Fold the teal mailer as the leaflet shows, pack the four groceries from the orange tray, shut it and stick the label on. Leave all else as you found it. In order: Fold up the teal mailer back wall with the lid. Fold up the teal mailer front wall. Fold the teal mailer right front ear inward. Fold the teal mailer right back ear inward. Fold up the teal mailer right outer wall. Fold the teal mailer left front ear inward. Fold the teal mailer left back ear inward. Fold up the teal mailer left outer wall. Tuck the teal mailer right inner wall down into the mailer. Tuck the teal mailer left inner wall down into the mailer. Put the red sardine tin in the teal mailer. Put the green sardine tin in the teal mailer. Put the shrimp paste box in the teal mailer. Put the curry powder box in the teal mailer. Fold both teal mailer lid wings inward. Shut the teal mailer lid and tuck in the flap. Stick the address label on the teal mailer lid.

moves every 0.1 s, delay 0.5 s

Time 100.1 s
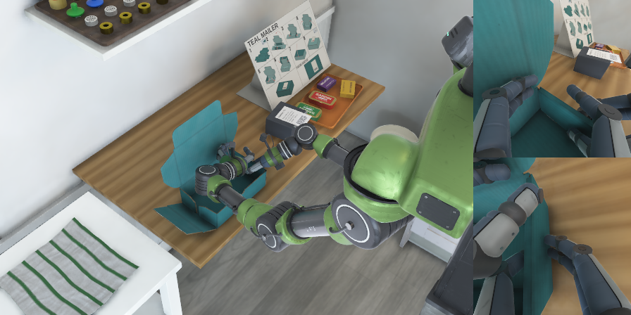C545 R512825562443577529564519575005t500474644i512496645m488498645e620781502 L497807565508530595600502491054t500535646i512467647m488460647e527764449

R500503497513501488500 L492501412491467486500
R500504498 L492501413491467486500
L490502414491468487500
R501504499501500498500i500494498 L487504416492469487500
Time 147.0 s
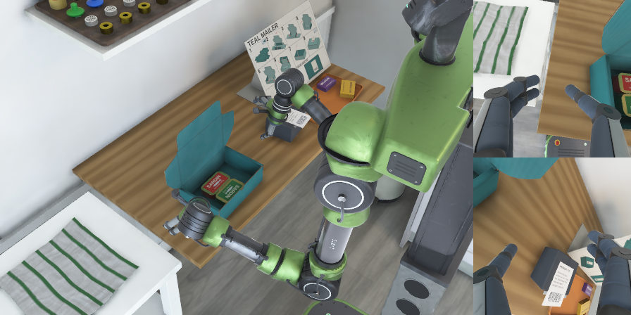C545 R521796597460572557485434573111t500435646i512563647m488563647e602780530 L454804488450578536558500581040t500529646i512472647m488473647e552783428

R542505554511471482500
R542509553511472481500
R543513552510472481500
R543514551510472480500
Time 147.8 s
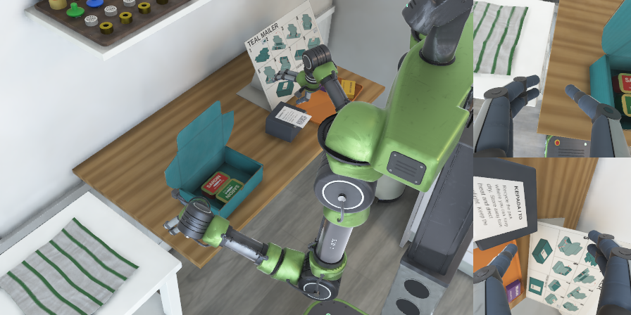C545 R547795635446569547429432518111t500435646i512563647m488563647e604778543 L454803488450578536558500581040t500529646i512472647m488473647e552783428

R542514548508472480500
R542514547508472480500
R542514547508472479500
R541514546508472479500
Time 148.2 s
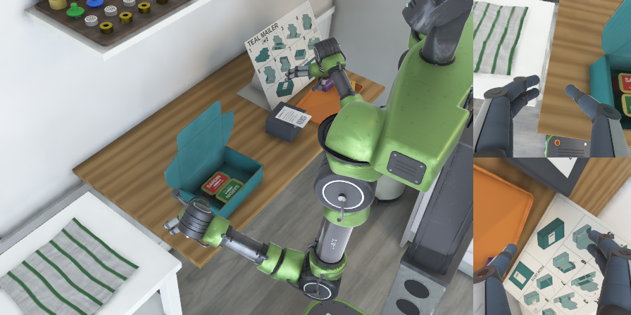C545 R562801653448577537415450485111t500435646i512563647m488563647e605775552 L454803488450578536558500581040t500529646i512472647m488473647e552783428

R539513544508473479500
R531511535507478483500
R518506521505486490500
hold
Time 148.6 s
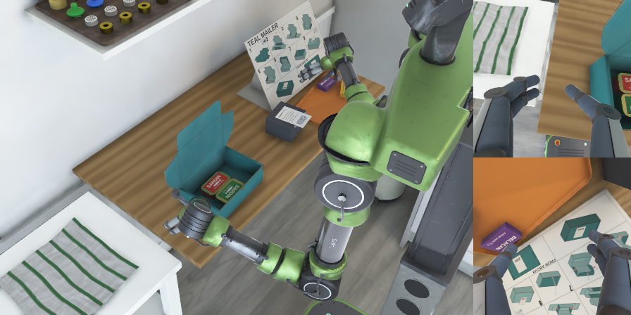C545 R576806669456585528417472452111t500435646i512563647m488563647e607770563 L454803489450578536558500581040t500529646i512472647m488473647e552783428

R500498501502498499500
hold
hold
hold
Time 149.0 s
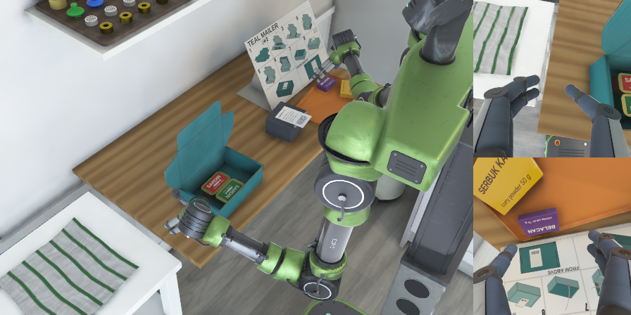C545 R590812684469592523432496427111t500435646i512563647m488563647e610764573 L455803489450578536558500581040t500529646i512472647m488473647e552783428

R500499499
R499499498
hold
hold
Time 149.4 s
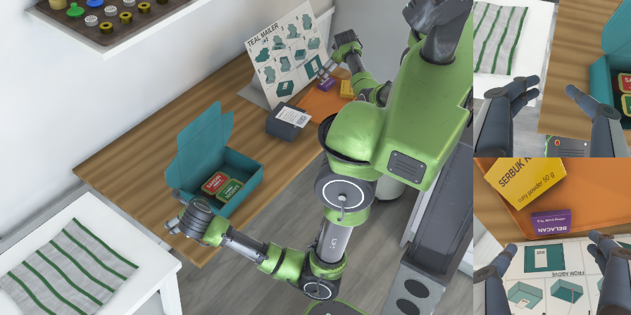C545 R592812687471593524436500423111t500435646i512563647m488563647e610763574 L454803489450578536558500581040t500529646i512472647m488473647e552783428

hold
hold
R500502499t500508500i500492500m500492500
R500506498t500512500i500489500m500489500
R500509498t500504500i500500499m500499500
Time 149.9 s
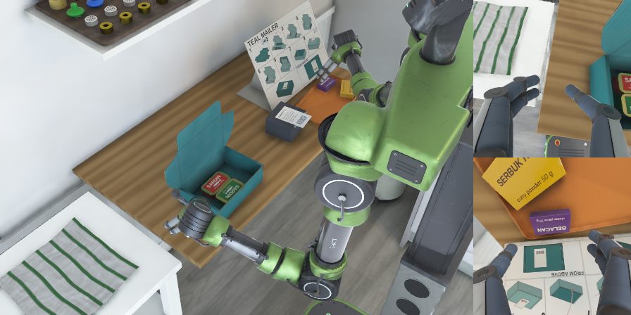C545 R592812686471593524436500423111t500435646i512563647m488563647e610763574 L455803489450578536558500581040t500529646i512472647m488473647e552783428

R501511498t500504500i500497500m500497500
R501511498t500503500i500497500m500497500
R501510498m500496500
R501510498i500496500m500496500
R500511498t500503500m500498500
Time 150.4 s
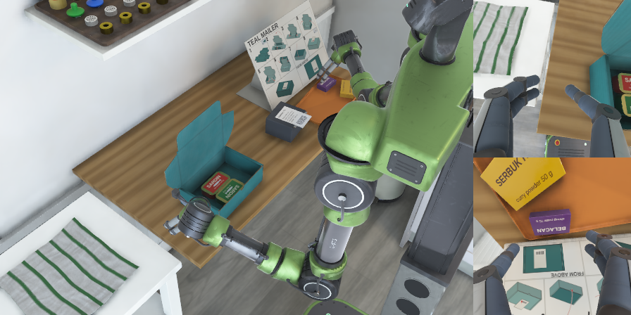C545 R592813687471593524436500423099t500441646i512557647m488558647e610763574 L454803489450578536558500581040t500529646i512472647m488473647e552783428

R500515499t500501500m500498500
R500518498t500503500i500498500
R500518499t500499500i500499500
R501515498t500499500
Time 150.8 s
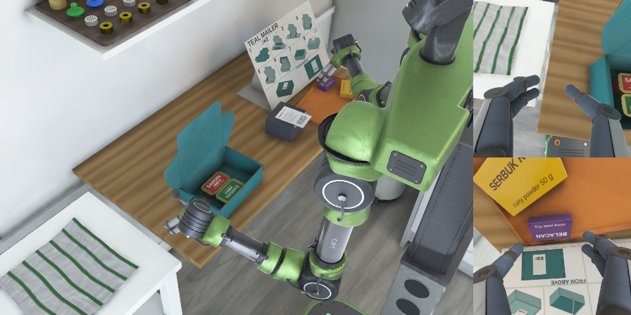C545 R592817686471593524436500423091t500446646i512554647m488554647e610763574 L454803489450578536558500581040t500529646i512472647m488473647e552783428

Rt500499500
R501503498
hold
hold
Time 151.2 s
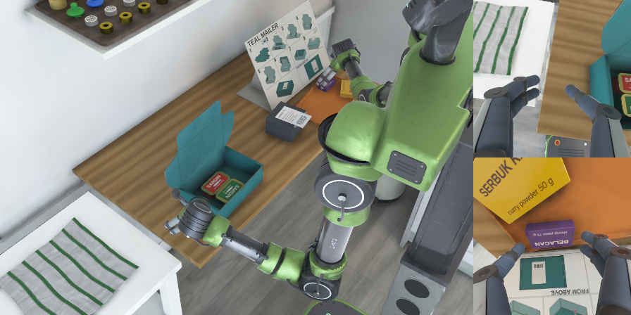C545 R592823686471593524436500423087t500448646i512552647m488552647e610763574 L455803489450578536558500581040t500529646i512472647m488473647e552783428

hold
R500499499t500508500i500492500m500492500
Rt500512500i500488500m500489500
Rt500512500i500488500m500489500
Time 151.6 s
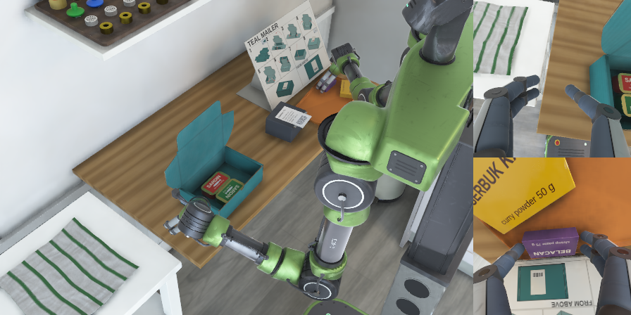C545 R592827686471593524436500423087t500447646i512552647m488552647e610763574 L454803489450578536558500581040t500529646i512472647m488473647e552783428

Rt500502500i500498500m500499500
Rt500504500i500497500m500497500
Rt500508500i500494500m500495500
Rm500494500
Rt500509499i500492500m500492500
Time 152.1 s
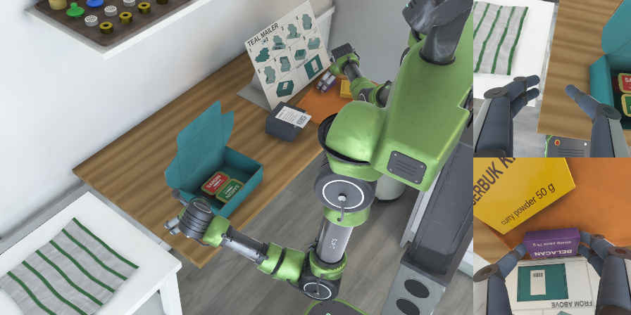C545 R592827686471593524436500423074t500454646i512546647m488546647e610763574 L454803489450578536558500581040t500529646i512472647m488473647e552783428

R500498499t500509499i500491500
R500497499m500492499
R500492499
R500484499
R500473498
R500461498
R491458489499500500500
R473465472498500500500
R457475455497500499500
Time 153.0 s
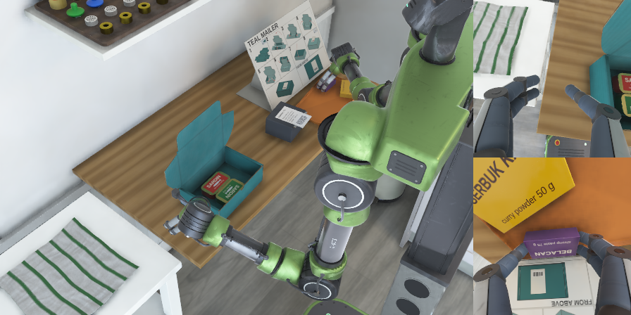C545 R592826686471593524436500423072t500456645i512545647m488545647e610763574 L454803489450578536558500581040t500529646i512472647m488473647e552783428

R449482445497500499500
R446483442497500499500
R447484441497499499500
R447485441497499499500
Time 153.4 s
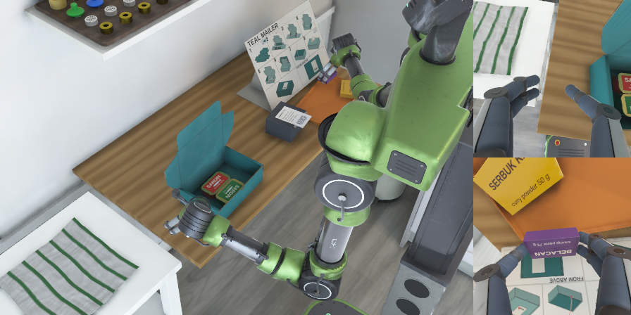C545 R590814685471593524436500423072t500456645i512545647m488545646e610764573 L455803489450578536558500581040t500529646i512472647m488473647e552783428

R448486441
R448487440498499499500
R449488439498499500500
R449490438498499500500
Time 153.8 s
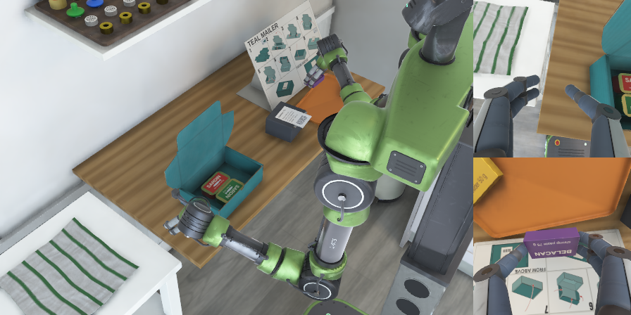C545 R573808667473594521436498423072t500456645i512545647m488545646e605770562 L454804489450578536558500581040t500529646i512472647m488473647e552783428

R450492437498499500500
R451495437499498500500
R452497436499498500500
R452498436
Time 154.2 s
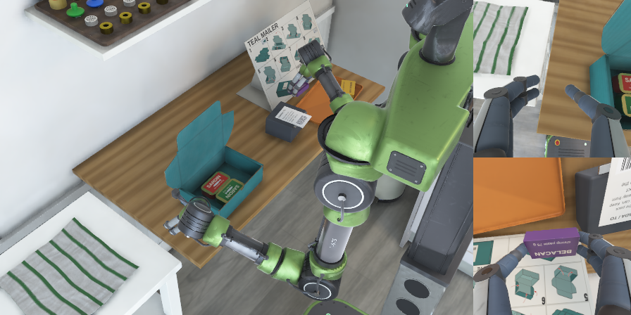C545 R555803647474595518437498423072t500456645i512545647m488545646e600774552 L454803489450578536558500581040t500529646i512472647m488473647e552783428

R453498436500498501500
R454498436
R454498435500498501500
R455498435501498501500
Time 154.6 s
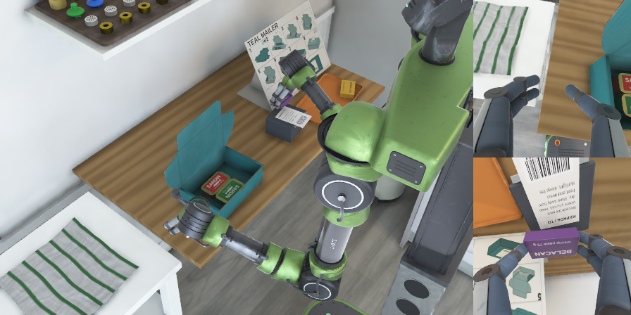C545 R538801626474595517438497422072t500456645i512545647m488545646e597776543 L454804488450578536558500581040t500529646i512472647m488473647e552783428

R455498434501498501500
R456498434501498502500
R457497434501498502500
R458498433502498502500
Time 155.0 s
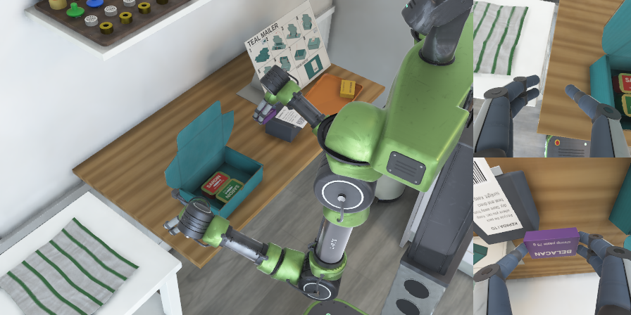C545 R522801604473595517439497421072t500456645i512545647m488545646e594777535 L454804488450578536558500581040t500529646i512472647m488473647e552783428

R459498433502498502500
R459499432502498502500
R460501431502499502500
R463505431
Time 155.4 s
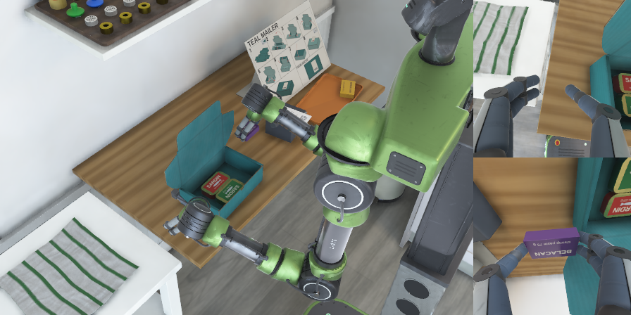C545 R506800582472594518441497419072t500456645i512545647m488545646e589777529 L454804488450578536558500581040t500529646i512472647m488473647e552783428

R466511431501500501500
R470518446
R474523473500501500500
R480529496
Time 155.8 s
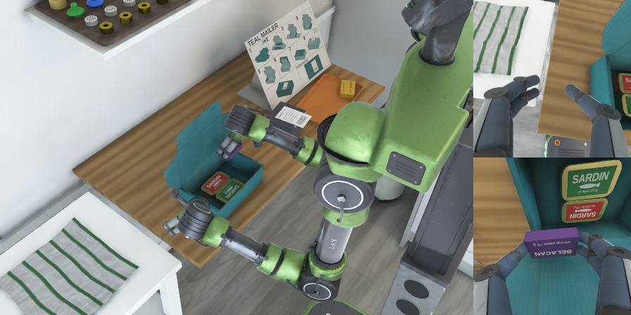C545 R492800559469593520442499418072t500456645i512545647m488545646e581775523 L454804488450578536558500581040t500529646i512472647m488473647e552783428

R487534506
R494534506499500500500
R498528503
R501521501
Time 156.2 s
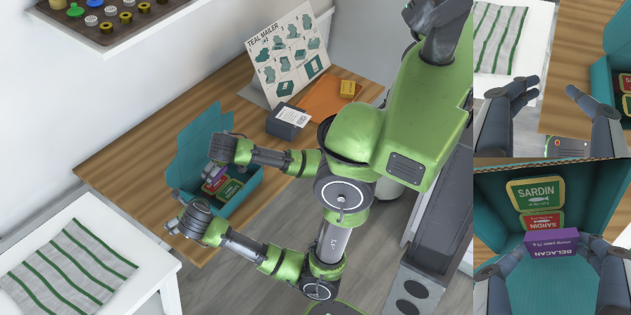C545 R480805537469592522442500418072t500456645i512545647m488545646e573771515 L454804488450578536558500581040t500529646i512472647m488473647e552783428

R502514500
R502509500
hold
hold
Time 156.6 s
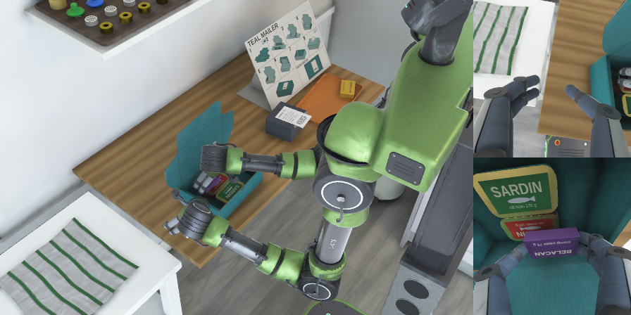C545 R475816538470593522441500419072t500456645i512545647m488545646e568768515 L454804488450578536558500581040t500529646i512472647m488473647e552783428

hold
hold
hold
R502499501
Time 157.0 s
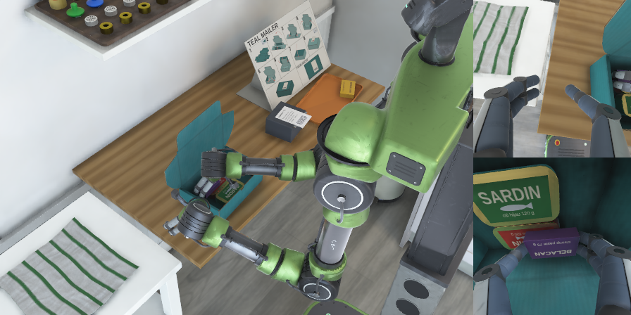C545 R475821538470593522442500419072t500456645i512545647m488545646e568768515 L454804488450578536558500581040t500529646i512472647m488473647e552783428

R503500502
hold
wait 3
Rt500504500i500496500m500496500
Rt500499500i500499500m500499500
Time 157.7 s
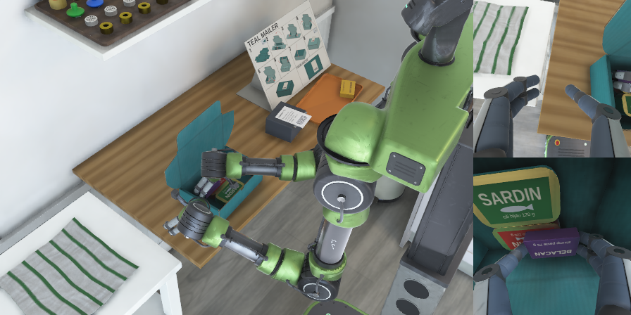C545 R475821538470593522442500419072t500456645i512545647m488545646e568768515 L454804488450578536558500581040t500529646i512472647m488473647e552783428

Rt500498500i500502500m500502500
Rt500497500i500503500m500503500
Rt500497500i500504500m500504500
Rt500497500i500504500m500504500
Rt500497500i500502500m500502500
hold
R501497500
R501495500
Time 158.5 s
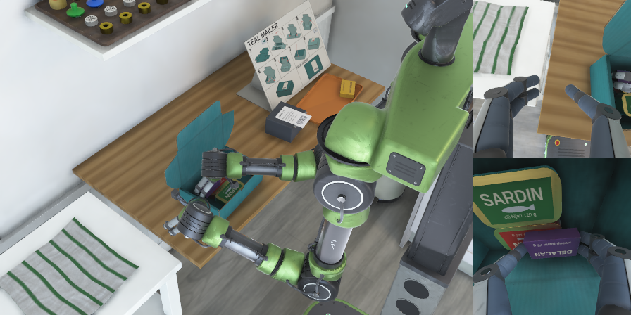C545 R475821539470593522442500419077t500453645i512547647m488547646e569768515 L454804488450578536558500581040t500529646i512472647m488473647e552783428

R501488500
R501478500
R504472498
R509473494
R514475491
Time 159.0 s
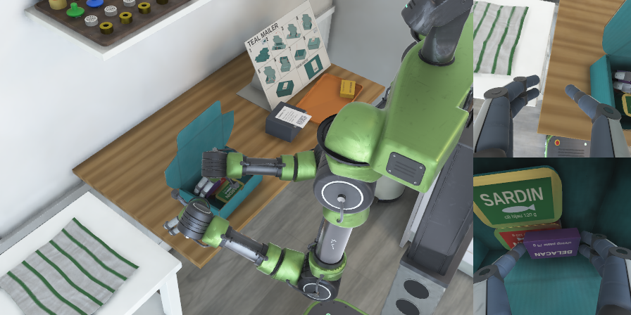C545 R475821539470593522442500419082t500450645i512550647m488550647e569768515 L454804488450578536558500581040t500529646i512472647m488473647e552783428

R517475489
R520476502500504504500
R524479524499512513500
R529483544498520520500
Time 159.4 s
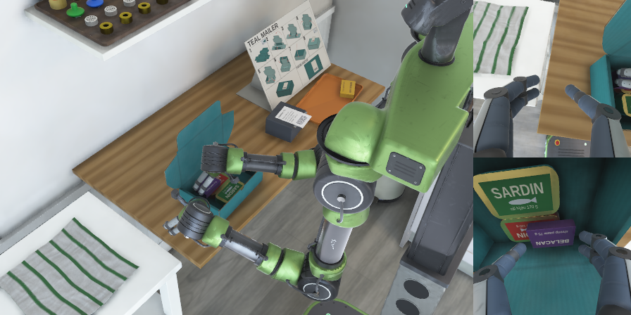C545 R476814538469593522442500419083t500450645i512550647m488550647e569768515 L454804488450578536558500581040t500529646i512472647m488473647e552783428

R533487554498525523500
R536490555497527523500
R537492552496528523500
R538493550495529521500
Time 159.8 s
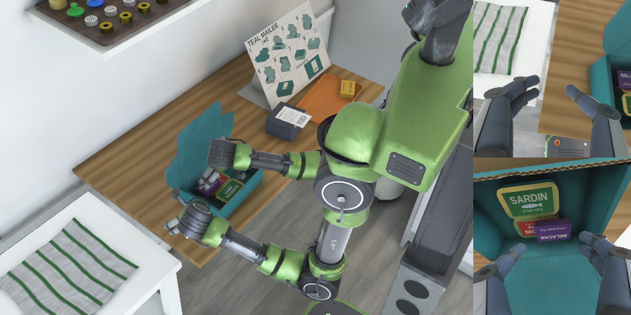C545 R481806537467592522440498420083t500450645i512550647m488550647e572770514 L454804488450578536558500581040t500529646i512472647m488473647e552783428

R538495548495529520500
R538496547495530519500
R539497546494530519500
R539496545493531518500
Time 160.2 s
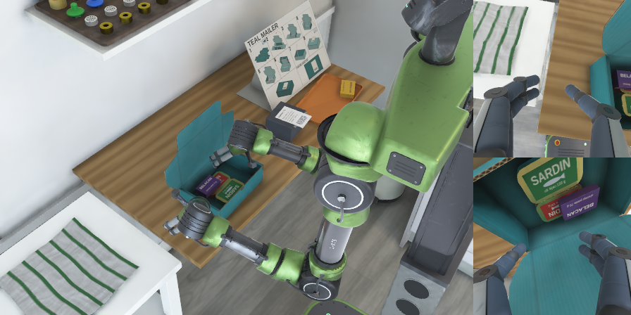C545 R491802555452582531423477440083t500450645i512550647m488550647e585776519 L454804488450578536558500581040t500529646i512472647m488473647e552783428

R539496544493531517500
R539496543493531517500
R539496543493531517500
R538495542493531516500
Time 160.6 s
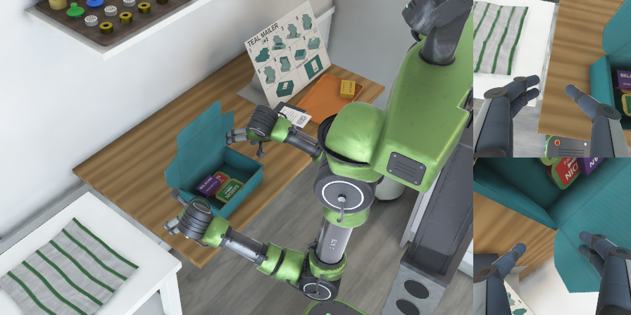C545 R504800571446572544416455471083t500450645i512550647m488550647e597780522 L454804488450578536558500581040t500529646i512472647m488473647e552783428

R538495542492532516500
R538495541492532516500
R539494542492532516500
R539494541492531515500
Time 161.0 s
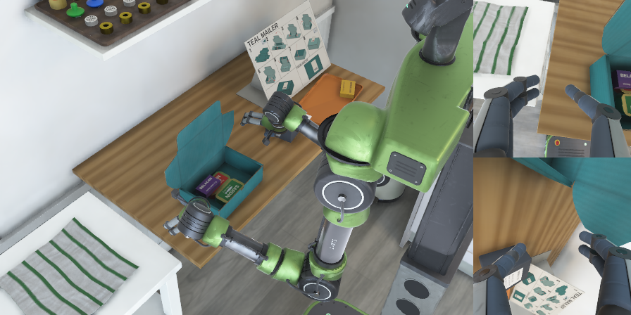C545 R517799587450566557423436506083t500450645i512550647m488550647e604781523 L454804488450578536558500581040t500529646i512472647m488473647e552783428

R539495541492531515500
R539496540492532515500
R539497540492532515500
R539498540492532515500
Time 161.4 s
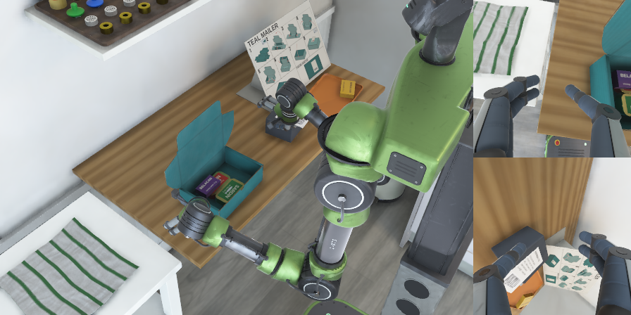C545 R529797602461563567445426538083t500450645i512550647m488550647e607782525 L454804488450578536558500581040t500529646i512472647m488473647e552783428

R539500540491531515500
R540503539491531515500
R540504539491532515500
R540506538491532515500
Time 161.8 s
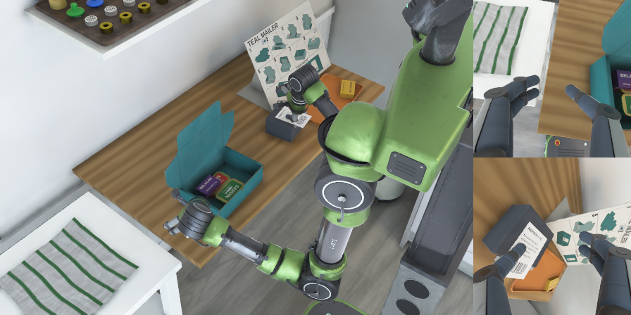C545 R543796616476564573477423560083t500450645i512550647m488550647e607781529 L454804488450578536558500581040t500529646i512472647m488473647e552783428

R540507538491532515500
R541510537490531514500
R540511537490531514500
R541511537490531515500
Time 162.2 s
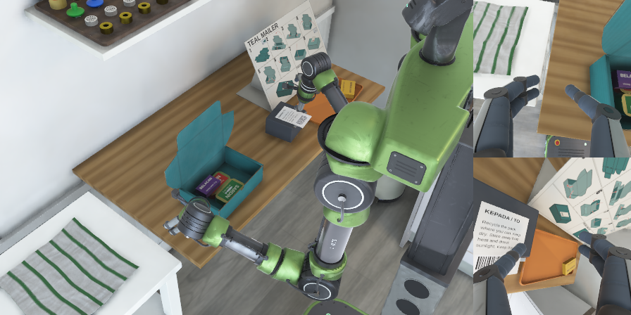C545 R556796630492569572515430570083t500450645i512550647m488550647e607780535 L454804488450578536558500581040t500529646i512472647m488473647e552783428

R541512536491531515500
R541512535491531515500
R541512535490531515500
R541511534490531515500
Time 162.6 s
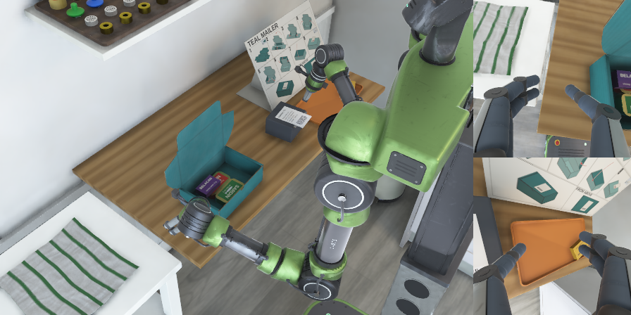C545 R570799643505577564552444564083t500450645i512550647m488550647e607778543 L454803488450578536558500581040t500529646i512472647m488473647e552783428

R541511534490531515500
R542511533490531515500
R542511532490531515500
R535508526492526513500
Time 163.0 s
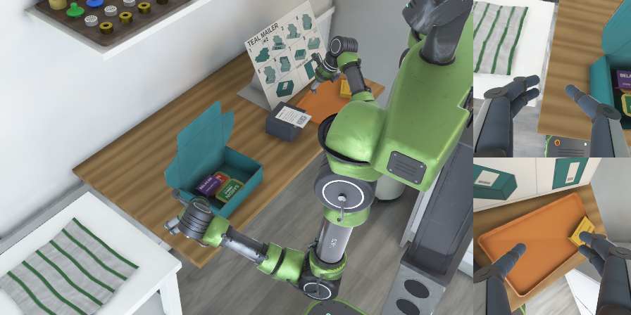C545 R584804656512585551581462545083t500450645i512550647m488550647e610775553 L454803489450578536558500581040t500529646i512472647m488473647e552783428

R521504515
hold
hold
hold
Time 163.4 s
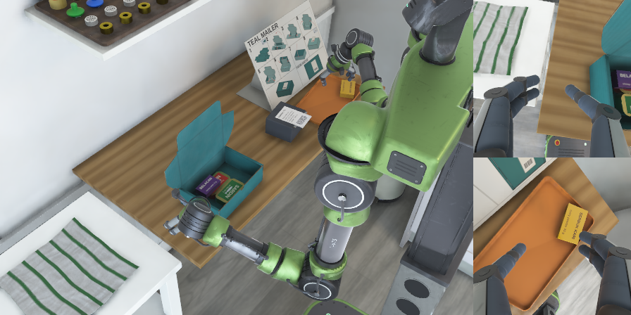C545 R598809667512593534597482515083t500450645i512550647m488550647e614770565 L454803489450578536558500581040t500529646i512472647m488473647e552783428

hold
hold
hold
R500499498
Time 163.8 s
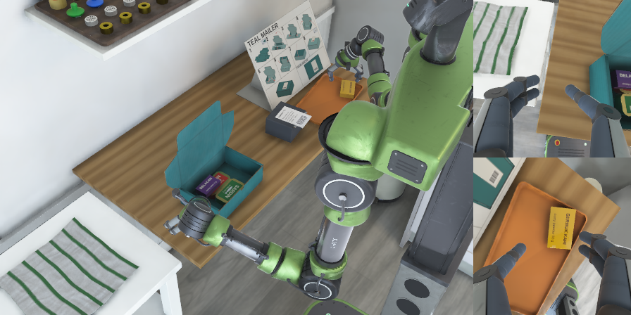C545 R605811673508596527600492498083t500450645i512550647m488550647e618766571 L455803489450578536558500581040t500529646i512472647m488473647e552783428

hold
R499498497
hold
hold
hold
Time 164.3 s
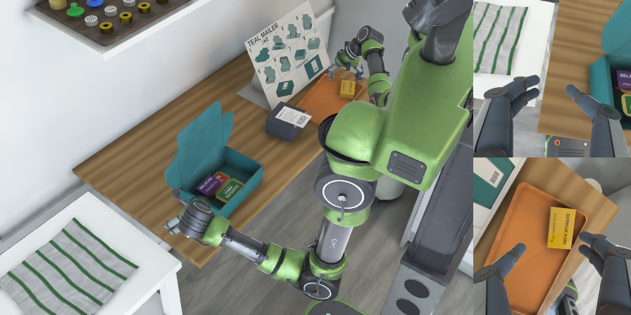C545 R605811673509596527600492498083t500450645i512550647m488550647e618766571 L454803489450578536558500581040t500529646i512472647m488473647e552783428

R514503509497511505500
R525506518494519509500
R524505518494518509500
hold
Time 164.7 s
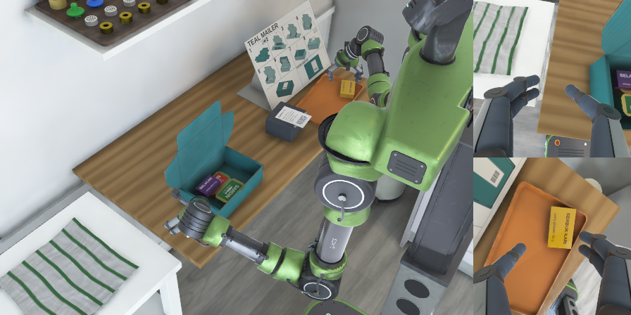C545 R605811673509596527600492498083t500450645i512550647m488550647e618766571 L454803489450578536558500581040t500529646i512472647m488473647e552783428

R505500502499504502500
hold
hold
hold
